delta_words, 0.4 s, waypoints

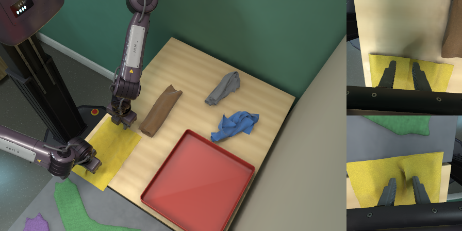R -299 1134 400, -7 99 8, -84 -10 53, 30. L -188 1126 579, -12 99 3, 84 12 -53, 30. Base. Camera 1957, 2 88 48, 100 -2 0

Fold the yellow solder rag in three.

R right 11 down 4 near 7 tipnear 4 tipright 4 L right 16 up 6 near 12 tipnear 1 tipright 5 B500500500
